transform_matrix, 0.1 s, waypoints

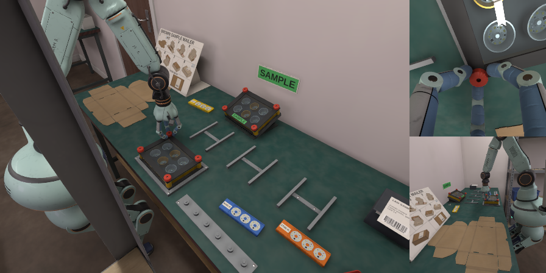R 299 -159 69, 1 -1 -100, -66 75 -1, 24, tips 0 -17 148, 20 11 147, -17 10 147. Base. Camera -68 -844 694, 48 59 -65, 75 -66 -4
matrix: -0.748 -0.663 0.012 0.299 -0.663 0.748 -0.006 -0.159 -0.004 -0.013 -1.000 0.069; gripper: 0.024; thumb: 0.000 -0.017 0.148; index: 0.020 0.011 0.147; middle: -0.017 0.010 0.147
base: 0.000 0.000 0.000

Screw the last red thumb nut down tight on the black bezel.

matrix: -0.920 -0.391 0.006 0.299 -0.391 0.920 -0.002 -0.159 -0.005 -0.004 -1.000 0.069; gripper: 0.005; thumb: 0.000 -0.005 0.141; index: 0.003 0.002 0.139; middle: 0.002 -0.001 0.137
